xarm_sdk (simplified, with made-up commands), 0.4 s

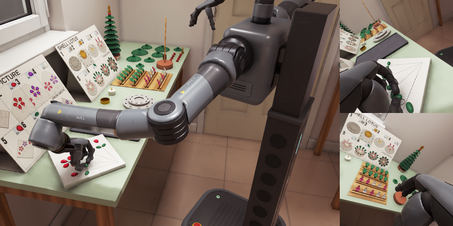R 419 -298 1096, 0 1 -100, 100 0 0, 96, tips 17 -13 122, 29 106 123, 6 107 125, -18 107 121. L 396 522 792, -12 -7 -99, -37 93 -2, 0, tips 17 -35 108, 25 -57 109, 6 -44 70, -13 -41 63. Camera -251 1021 1455, 46 -73 -50, -83 -55 3
right.set_servo_cartesian([419.0, -298.4, 1095.9, -179.8, -0.4, 89.9])
right.set_gripper_position(850)
right.move_thumb(16.9, -12.7, 121.9)
right.move_index(29.1, 106.0, 123.5)
right.move_middle(5.6, 107.0, 124.6)
right.move_ring(-18.0, 106.8, 121.1)
left.set_servo_cartesian([395.5, 522.0, 792.3, -178.8, -7.9, -158.6])
left.set_gripper_position(0)
left.move_thumb(17.3, -35.1, 107.7)
left.move_index(24.9, -57.1, 108.6)
left.move_middle(5.6, -44.0, 70.4)
left.move_ring(-13.3, -41.1, 62.8)

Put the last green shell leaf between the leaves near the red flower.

right.set_servo_cartesian([418.9, -298.3, 1095.9, -179.8, -0.4, 89.9])
right.move_thumb(16.8, -12.7, 121.9)
left.set_servo_cartesian([395.3, 523.6, 792.3, -179.0, -7.9, -158.5])
left.move_thumb(17.6, -36.9, 106.7)
left.move_index(24.9, -55.8, 108.5)
left.move_middle(5.6, -44.0, 70.9)
left.move_ring(-13.2, -41.2, 62.8)
